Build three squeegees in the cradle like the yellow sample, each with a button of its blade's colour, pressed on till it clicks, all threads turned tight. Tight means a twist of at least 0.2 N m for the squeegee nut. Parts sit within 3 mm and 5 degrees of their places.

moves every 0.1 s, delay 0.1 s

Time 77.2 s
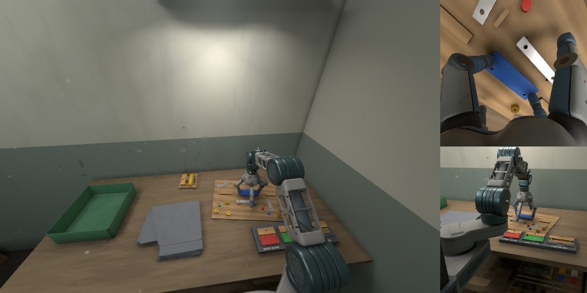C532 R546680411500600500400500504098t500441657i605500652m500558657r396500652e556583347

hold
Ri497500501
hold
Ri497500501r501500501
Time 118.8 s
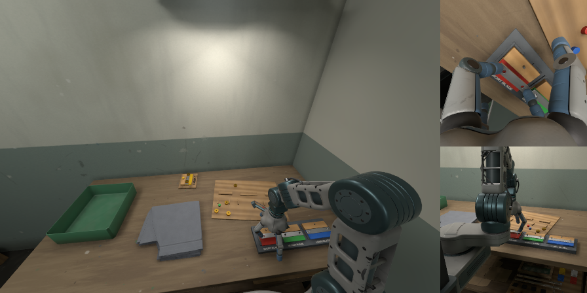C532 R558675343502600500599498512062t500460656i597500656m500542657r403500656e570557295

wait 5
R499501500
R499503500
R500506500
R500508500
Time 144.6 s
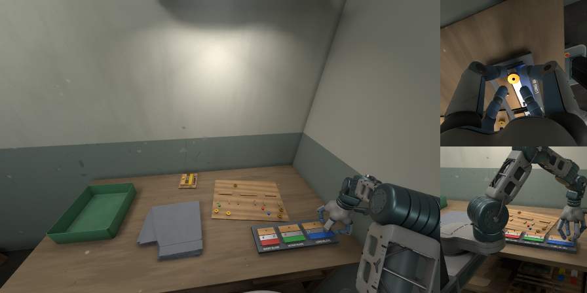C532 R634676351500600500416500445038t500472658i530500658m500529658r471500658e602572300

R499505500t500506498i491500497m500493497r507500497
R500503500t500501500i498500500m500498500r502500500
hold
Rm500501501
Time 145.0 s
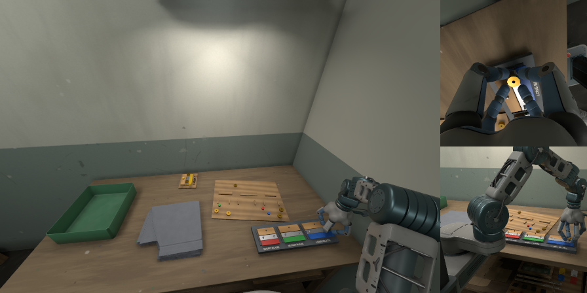C532 R633678351500600500416500446033t500474658i526500657m500527657r474500657e602572300

Rt500499500
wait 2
R499500500500501500500t500505500i495500500m500495500r506500500
R499500500500503500500
R500500500500506500500t500505500i495500500m500495500r506500500
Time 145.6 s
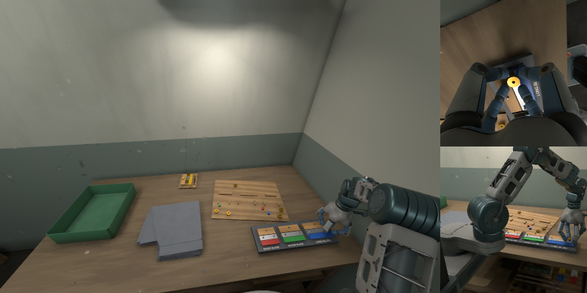C532 R633678351500600500415500447030t500476658i525500658m500525657r476500658e602572300

R500500500500510500500t500505500i495500500m500495500r506500500
R500501500500517500500t500505500i495500500m500495500r506500500
R500501500500525500500t500503500i495500500m500495500r501500500e500501499
R500501500500538500500t500504498i494500497m500494497r507500497
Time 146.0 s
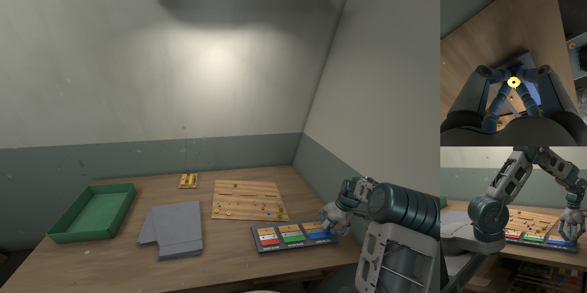C532 R634678351500600500405500470020t500481658i520500658m500520658r481500659e602572300

R500501500500550500500t500512494i482500491m500483491r519500490
R500501500499555500500t500519489i473500483m500473483r529500482
R499501500500556500500t500520488i470500481m500470481r531500480
R499500500500556500500i470500481e500500502
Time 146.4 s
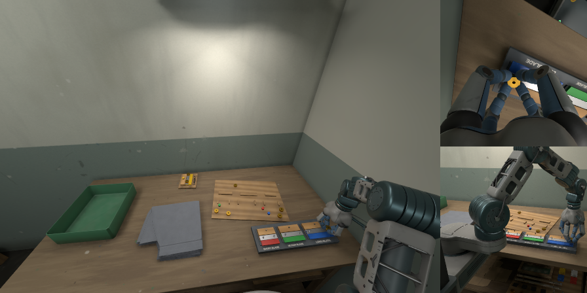C532 R633678351500600500406500535017t500482657i519500657m500518657r483500658e602571301

R500500500500556500500
R500500500500556500500
R500500500500556500500
R500500500500556500500
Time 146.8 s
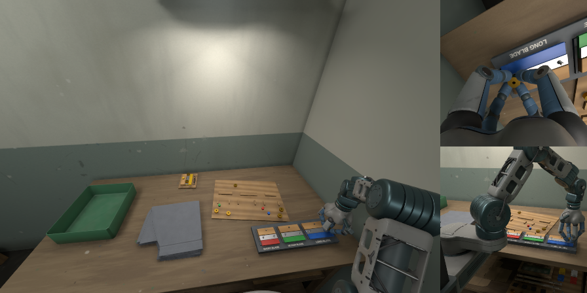C532 R633678351500600500471500596017t500483657i518500657m500518657r483500657e601570303

R500500500500556500500
R500500500500556500500e500499501
R500500500500556500500
R500499500500556500500
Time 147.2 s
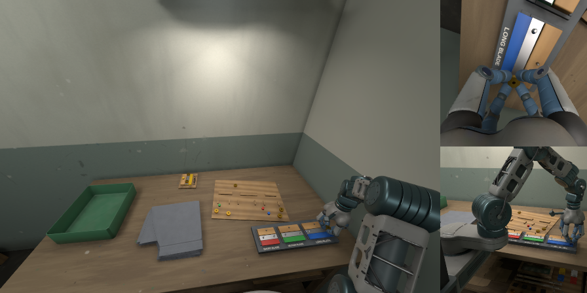C532 R633679351500600500551500586017t500483657i518500657m500518657r483500657e601570304

R500500501500557500500
R500500500500556500500
R500499500501556500500
R499500500500556500500
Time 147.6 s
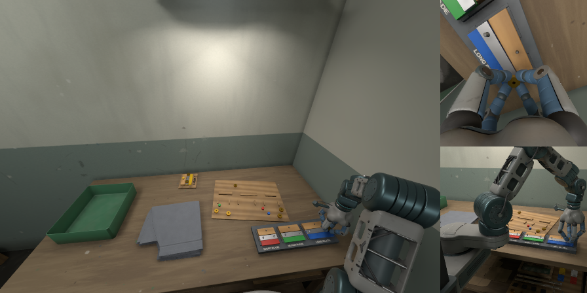C532 R633679351500600500598500521017t500483657i518500657m500518657r483500657e600568305

R499499500500556500500e499499501
R500500500500556500500
R500500499501556500500
R500500500500556500500
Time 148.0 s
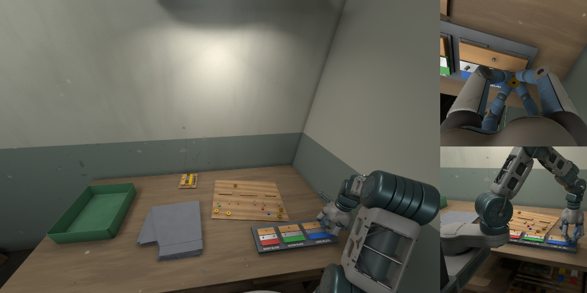C532 R633679351500600500582500442017t500483657i518500657m500518657r483500657e600567307

R500499500500556500500
R500499500500556500500
R500499500500556500500
R499500500500556500500e498499502
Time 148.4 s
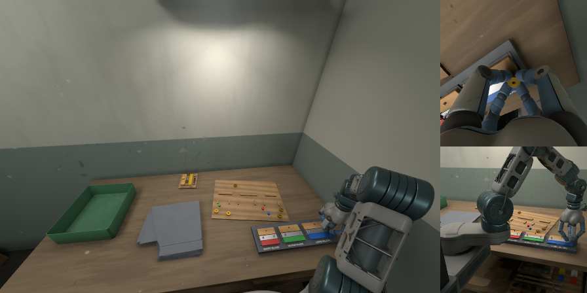C532 R633679351500600500523500403017t500483657i518500657m500518657r483500657e599567308

R499500499500553500500
R500499499500534500500
hold
Rt500518490i470500481m500471481
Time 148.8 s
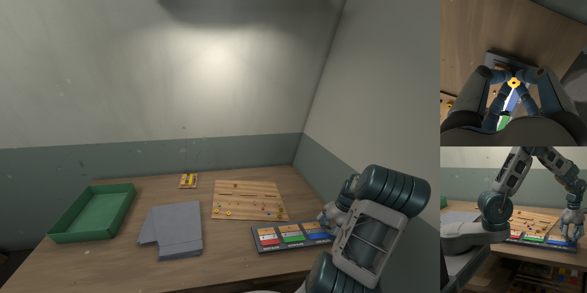C532 R633678351500600500463500407017t500483657i518500657m500518657r483500657e598566309

hold
hold
R500499500500498500500t500509496i484500492m500484492r516500492
R500499500500496500500t500501500i501500500m500500501r499500500
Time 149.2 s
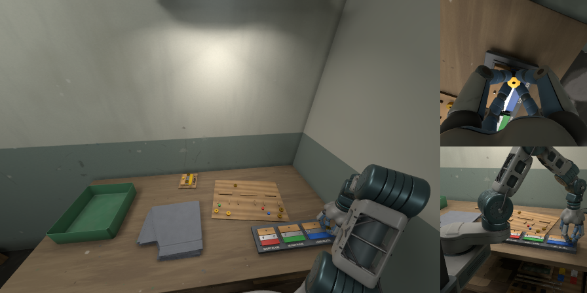C532 R633678351500600500464500407017t500482657i518500657m500518657r482500658e598566309

R500499500500488500500t500498500i502500500m500502500r498500500
R500498500500479500500t500496500i504500500m500504500r496500500
R500498500500463500500t500493499i506500499m500506499r492500499
R500499500500449500500t500493499i506500499m500507499
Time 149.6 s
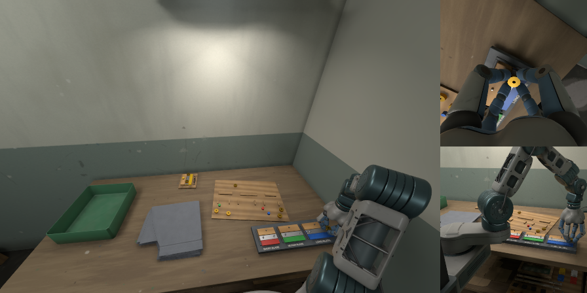C532 R633678351500600500496500400026t500478657i523500657m500522658r478500658e598566309

R500500500500442500500t500496500i504500500m500504500r495500500
R500500499500441500500e504503493
R500500499500441500500t500500501
R500500500500441500500
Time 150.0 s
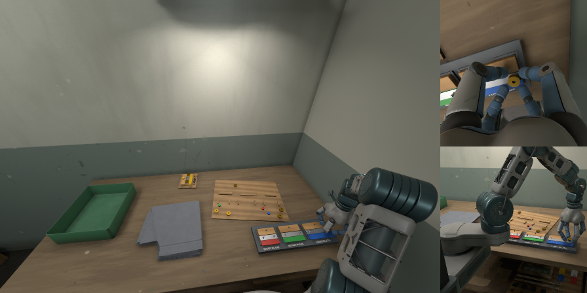C532 R633678351500600500573500432034t500474657i527500657m500527657r473500658e599567307

R499500501500441500500
R499500501500441500500
R501500499500441501500r501500500
R500500500500441501500e504504494
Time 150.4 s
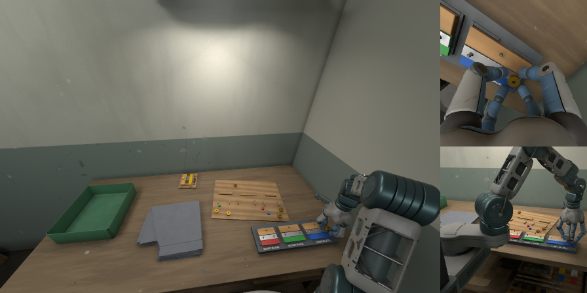C532 R633678351500600500600500501034t500474657i527500657m500527657r473500658e599567306

R500500500500441500500
R500500500500441500500
R500500500500441500500
R500500500500441500500
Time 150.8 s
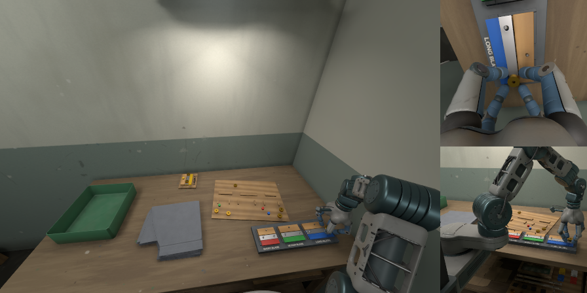C532 R633678351500600500564500577034t500474657i527500657m500527657r474500658e601569304

R500500500500442500500
R500500500500442500500e502504495
R500500500500441500500
R500499499500441500500
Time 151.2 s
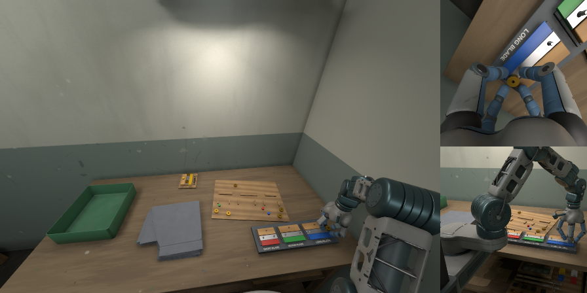C532 R633678351500600500483500599034t500474657i527500657m500527657r474500658e601570302

R499500500500441500500
R500500501500441500500
R500500500500441500500
R500500500500441500500e500503496
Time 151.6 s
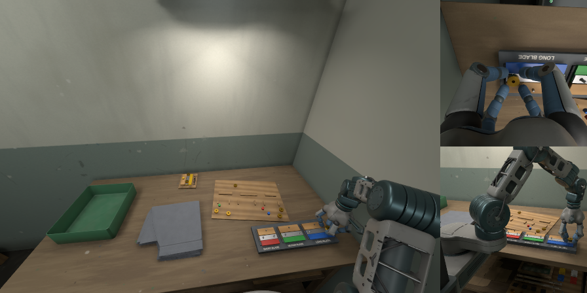C532 R633678351500600500414500551034t500474657i527500657m500527657r474500658e602571301

R500500500500441500500
R500500500500441500500
R500500500500441500500
R500500500500445500500
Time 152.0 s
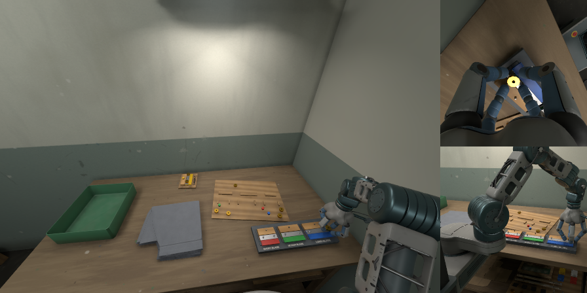C532 R633678351500600500410499457034t500474657i527500657m500527657r474500658e602572300

R500500500501465500500
R500500500501487500500
hold
hold
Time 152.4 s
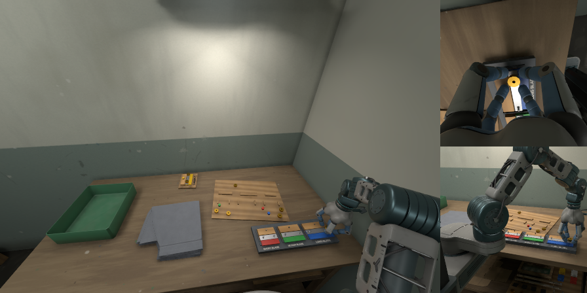C532 R633678351500600500428500431034t500474657i527500657m500527657r474500658e602572300

R500500500500501500500t500505500i495500500m500495500r505500500
R500500500500503500500
R500500500500506500500t500505500i495500500m500495500r505500500e500501498
R500500500500510500500t500505500i495500500m500495500r506500500
R500500500500518500500t500505500i495500500m500495500r505500500
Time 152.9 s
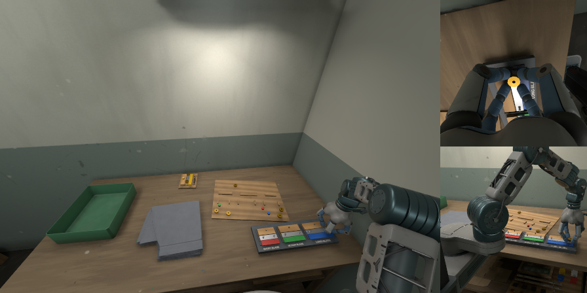C532 R633678351500600500423500436024t500479657i522500657m500522658r479500658e602572300

R499500500500526500500t500503500i495500500m500495500r501500500
R499500500500539500500t500504498i495500497m500494497r506500497
R500500500500552500500t500511494i483500491m500483491r518500491
R500500500499558500500t500518489i473500483m500473483r528500483e499499501
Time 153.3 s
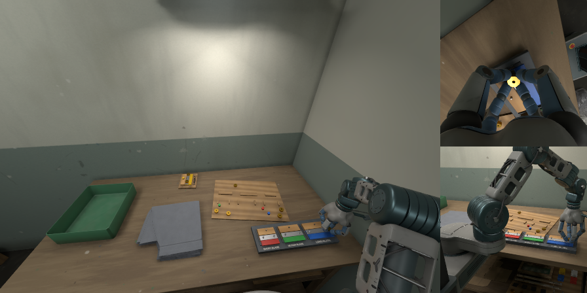C532 R633678351500600501403500478019t500481658i519500658m500519658r481500658e602571301

R500499500499559500500t500520488i470500481m500470480r531500480
R500499500500560500500r530500481
R500500500500560500500
R500500500500559500500m500471481
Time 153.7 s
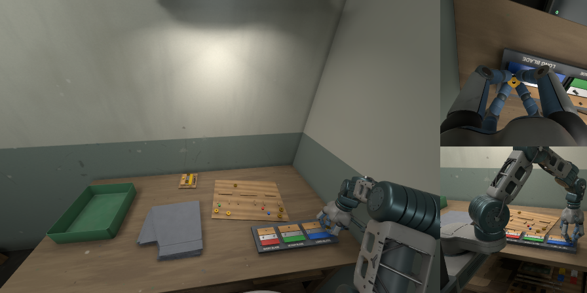C532 R633678351500600500414500551016t500483656i518500657m500518657r483500657e601571301

R500500500500559500500e500499501
R500500500500560500500
R500499499500560500500
R500500500500559500500
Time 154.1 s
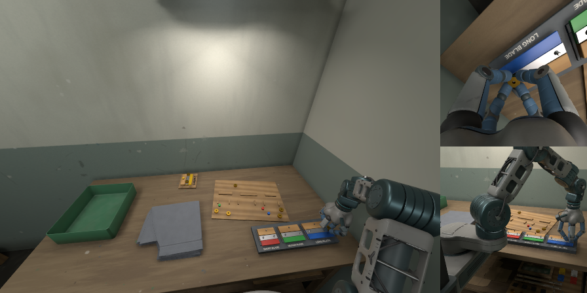C532 R633678351500600500495500600016t500483656i518500657m500518657r483500657e601570303

R500500500500559500500
R500499500500559500500
R499499500500559500500e499499501
R499500500500560500500
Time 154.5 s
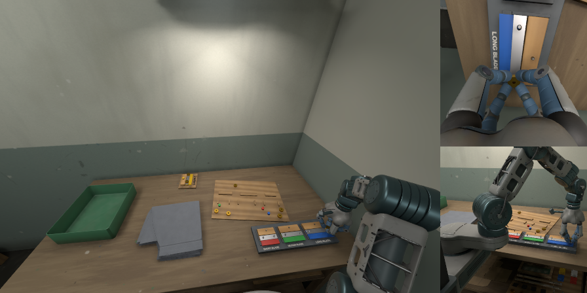C532 R633678351500600500573500568016t500483656i518500657m500518657r483500657e600569304

R500500500501560500500
R500500500501559500500
R500499500500559500500
R500499500500559500500
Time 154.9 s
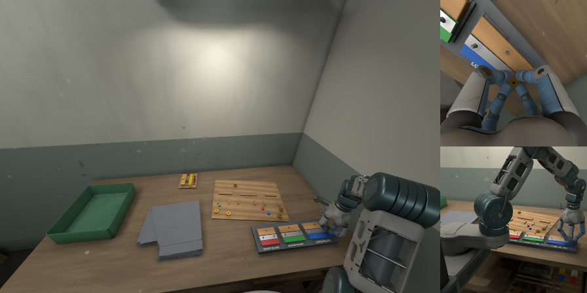C532 R633678351500600500599500488016t500483656i518500657m500518657r483500657e600568306

R500500500500559500500
R500499500500560500500e499499502
R500499500500560500500
R500500500501559500500
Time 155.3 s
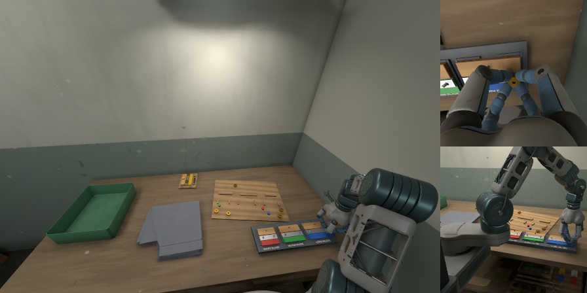C532 R633678351500600499554500416016t500483656i518500657m500518657r482500657e599567307

R500500500500559500500
R500500500500559500500
R500500500500556500500
R499499500500535500500t500518490
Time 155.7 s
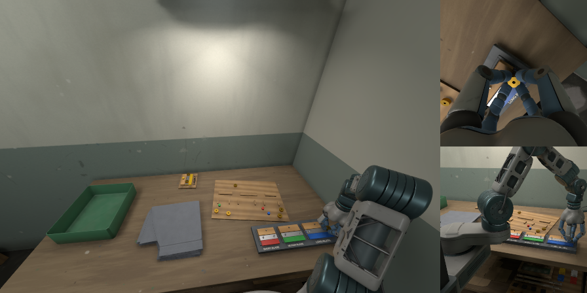C532 R633678351500600500471500404016t500483656i518500657m500518657r483500657e598566310

R499499500500513500500
hold
R500500500
hold
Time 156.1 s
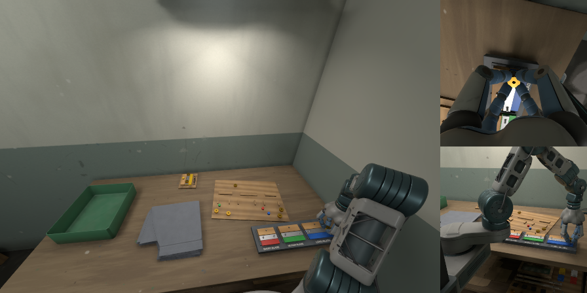C532 R633678351500600500452500412017t500483656i518500657m500518657r483500657e597566310

R500500500500499500500t500509496i484500492m500484492r516500492
R500499500500498500500t500500499i501500500m500500501r501500500
R500499500500492500500t500498500i502500500m500502500r498500500
R500499500500484500500t500496500i504500500m500504500r496500500
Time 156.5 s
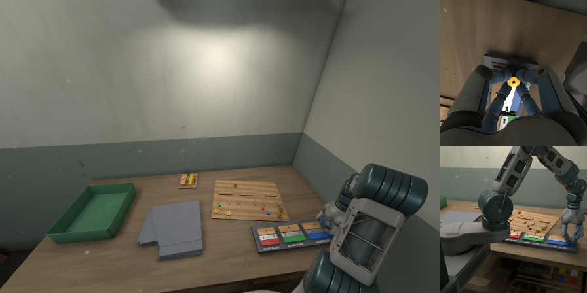C532 R633678351500600500456500410020t500480657i520500657m500520658r481500658e597566310

R500499500500471500500t500494500i506500499m500506499r493500499e503501494
R500499500500455500500t500493500i506500499m500506499r493500499
R500500499500445500500t500496500i504500500m500504500r495500500
R500500500500442500500t500498501
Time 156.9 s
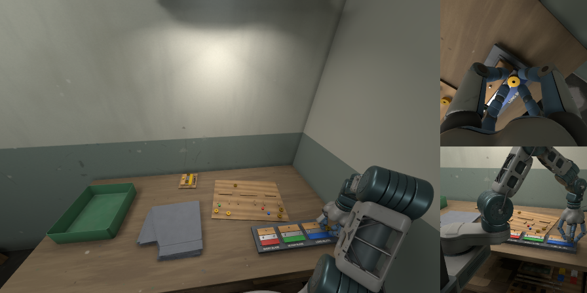C532 R633678351500600500514500401033t500474657i526500657m500526657r474500657e598566308

R500500500500441500500i500500501
R500500499500441500500
R500500500500441500500e503503493
R500500500500441500500
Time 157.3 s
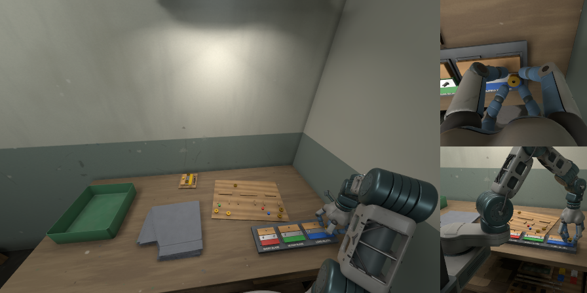C532 R633678351500600499579500438034t500473658i526500657m500526657r473500657e599567307

R500500500500441500500
R500500501500441501500
R500500500500441501500
R500500499500441500500
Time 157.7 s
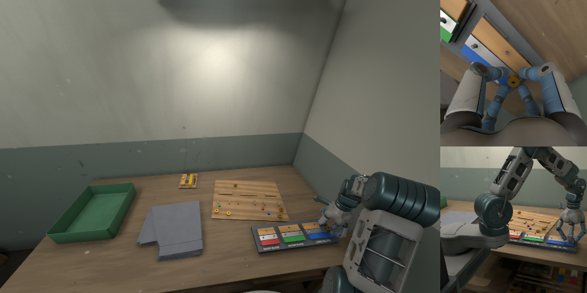C532 R633678351500600500595500531034t500473658i526500658m500526657r473500657e600568305

R500500500500441500500
R499500501500441500500e502504494
R500500500500441500500
R500499499500441500500
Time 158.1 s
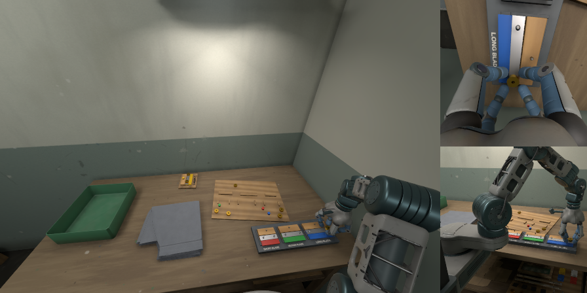C532 R633678351500600500538500593034t500473658i526500658m500526657r473500657e601570303

R500500500500441500500
R500500501500441500500
R500500499500442500500
R500500500500441500500
